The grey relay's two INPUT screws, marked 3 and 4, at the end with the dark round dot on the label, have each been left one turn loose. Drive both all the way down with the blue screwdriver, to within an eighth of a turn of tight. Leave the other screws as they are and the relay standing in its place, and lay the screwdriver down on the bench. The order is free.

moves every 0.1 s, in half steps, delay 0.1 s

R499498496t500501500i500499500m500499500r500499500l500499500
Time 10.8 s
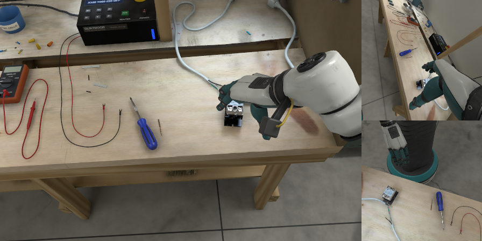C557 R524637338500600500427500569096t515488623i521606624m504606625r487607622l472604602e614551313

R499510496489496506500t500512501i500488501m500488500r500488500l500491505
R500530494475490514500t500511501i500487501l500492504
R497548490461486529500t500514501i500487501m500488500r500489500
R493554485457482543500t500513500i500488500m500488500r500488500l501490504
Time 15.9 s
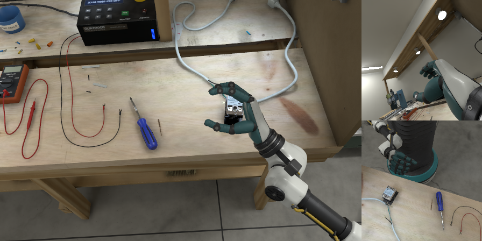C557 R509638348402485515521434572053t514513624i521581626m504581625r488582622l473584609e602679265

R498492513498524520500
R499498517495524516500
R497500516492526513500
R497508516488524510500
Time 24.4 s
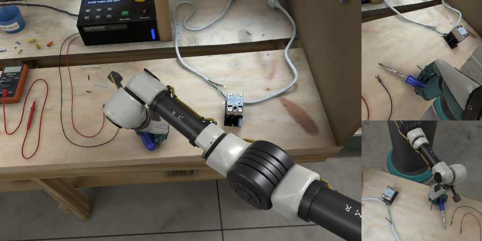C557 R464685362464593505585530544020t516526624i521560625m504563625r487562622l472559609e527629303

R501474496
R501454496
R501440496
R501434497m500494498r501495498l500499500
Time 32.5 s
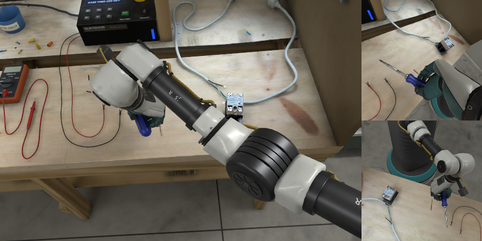C557 R464663362465593505585530543021t516526625i521562626m505563625r487562622l472559609e527618303

R501462497e502448499
R501464497e502450499
R501464496e502452499
R503464495e502452499
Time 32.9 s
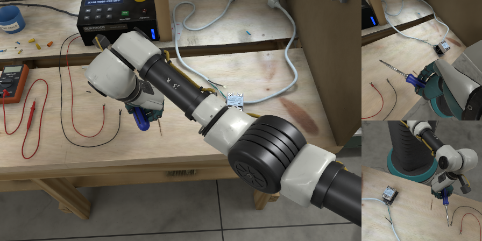C557 R464657362465593505585530543021t516526625i521562626m505563625r487562622l472559609e527608303

R503464495e502448499
R503476495t499526491i499486495r501494498l501499500e500448500
hold
hold
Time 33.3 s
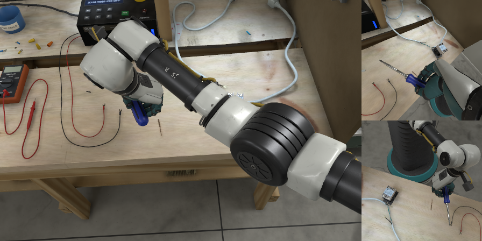C557 R464651362465593505585530543021t516526625i521562626m505563625r487562622l472559609e527599303

hold
hold
hold
R516494522508492499500
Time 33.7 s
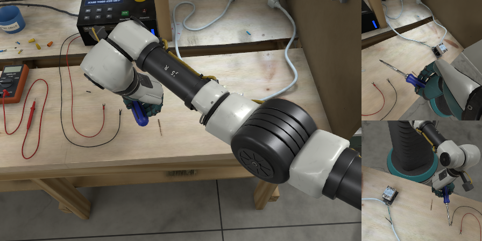C557 R464651362465594505586530542021t516526625i521562626m505563625r488562622l473559609e527598303

R533496552516484497500
R557506587530476490500
R571512605543472482500
R575520602555472474500
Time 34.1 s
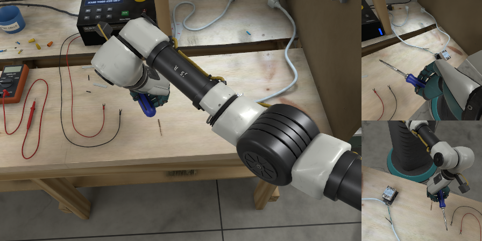C557 R469652371466594511582524552021t516526625i521562626m505563625r488562622l473559609e531604305

R573518590562474470500
R566516567565474467500
R560510550566476464500
R551502530566476462500
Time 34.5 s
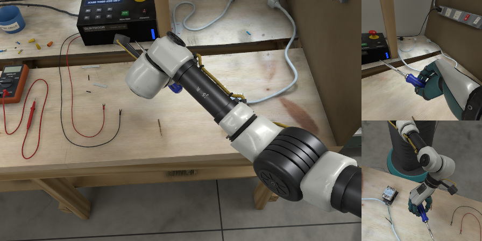C557 R483656390479589540572487568021t515526625i521562626m505563625r488562622l473559609e539621302

R548498518564476463500
R544492505563472461500
R542488495561472460500
R539482483560470458500
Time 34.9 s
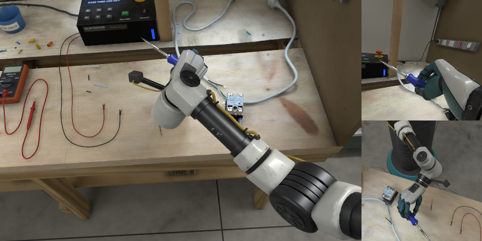C557 R493656397489571570552444564021t515526625i521562626m505563625r488561622l473559609e548636293

R538480475556468457500
R538478469552466454500
R542478466549466451500m499496498l500499499
R543476463546466447500
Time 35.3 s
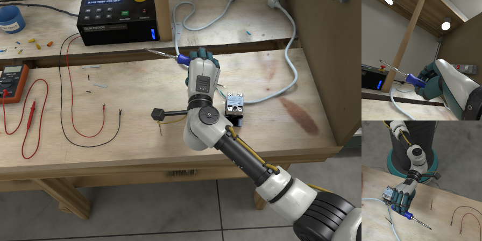C557 R500652394489545589520414546021t515526625i521562626m505563625r488561622l473559609e560648283

R545474465543468444500
R545470465540468441500
R546470466540470441500m501496499l499501500
R547466468537470440500
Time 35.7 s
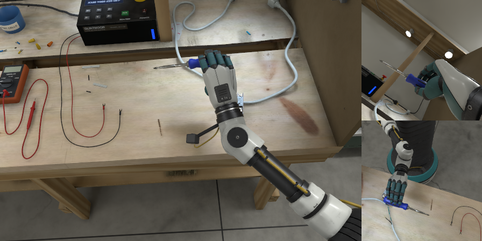C557 R508647388481524595479404520021t515526625i521562626m503563625r488561622l473558609e578655277

R545464469535472438500
R541458470532472437500
R536458468532472437500
R530456467532472437500
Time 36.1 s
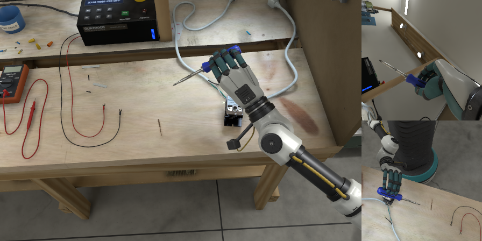C557 R516641383470512595441419491021t515526625i521562626m504563625r488561622l472559609e599653279

R523458466530472436500
R518462463527472435500
R515470462527472433500
R515478462525474433500
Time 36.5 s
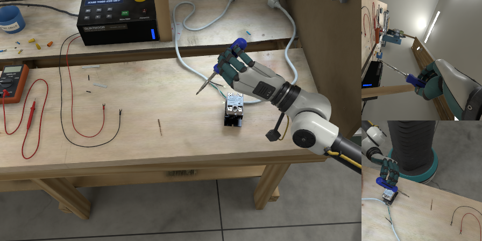C557 R521634377457509590418454465021t515526625i521562626m504563625r488561622l472559609e619644286

R516488464523476434500
R513494469518482444500
R512500477513488456500
R505508488507494475500
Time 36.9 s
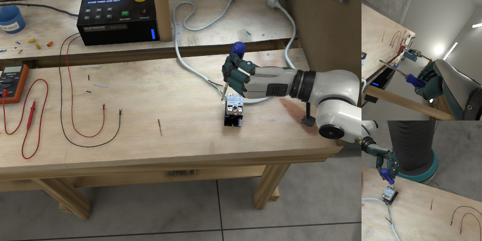C557 R523632370449515584414497448021t515526625i521562626m504563625r488561622l472559609e633628296

R500514494
R497510497
hold
hold
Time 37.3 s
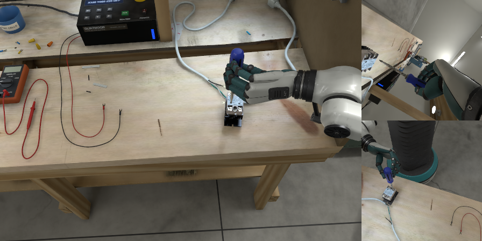C557 R524635368448519583416508446021t515526625i521562626m504563625r488561622l472559609e635625297

hold
hold
hold
R496498499
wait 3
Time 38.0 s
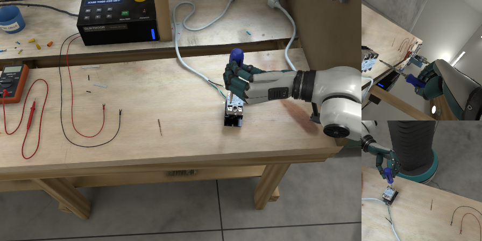C557 R524635369448519583416507446021t515526625i521562626m504563625r488561622l472559609e634626297

R498506494
R499516492498500501500i499487496r500493497l501500500
R499518492
R499512496
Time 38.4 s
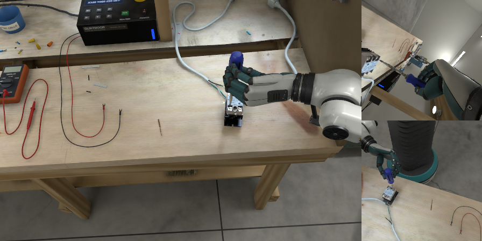C557 R524638368448519583416507446021t515526625i521563626m504563625r487561622l473559609e634628295

R499508498
R499508498
R499506498
hold
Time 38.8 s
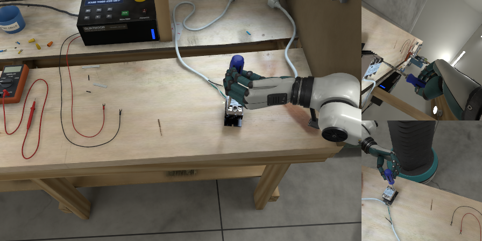C557 R524639368448519583416506446021t515526625i521563626m504563625r487561622l473559609e634628295

R497500499499500498500
hold
hold
hold
R499490498
